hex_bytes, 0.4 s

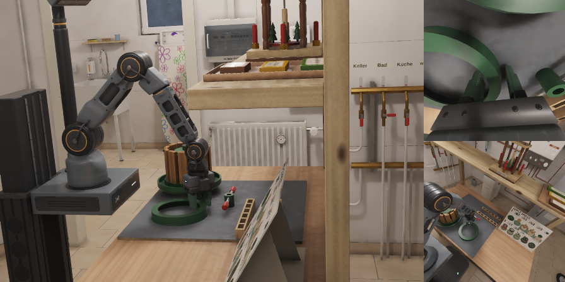R -75 622 1775, 0 100 0, 88 0 48, 43. Base. Camera 657, -1 22 97, 100 6 0

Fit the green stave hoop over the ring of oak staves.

8008008008088097F4D74800800800
